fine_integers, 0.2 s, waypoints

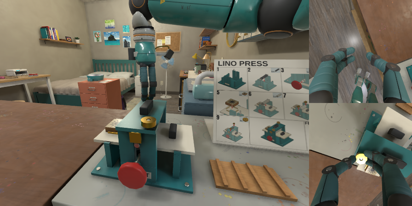R 541 -227 164, -1 -1 -100, -96 28 0, 18, tips 0 -18 145, 12 15 146, -12 18 146. L 425 279 219, 38 17 -91, 41 -91 0, 27, tips 0 22 146, 12 -21 147, -12 -21 147. Base. Head -31 19. Camera 188 -48 269, 82 -48 -32, -51 -86 0
54144,-22717,16371,18784,-25048,75,1778,0,-1816,14466,1151,1550,14612,-1151,1795,14645,42529,27939,21885,-29203,-6270,-6385,2650,0,2243,14590,1151,-2140,14697,-1152,-2094,14660,0,0,0,-5342,3264

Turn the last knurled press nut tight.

54069,-22438,16471,11784,-28997,30,288,0,1080,12972,1152,-792,13527,-1152,-731,13553,42494,28005,21857,-29209,-6270,-6387,2644,0,2181,14546,1152,-2152,14692,-1151,-2053,14618,-2,20,0,-5324,3264
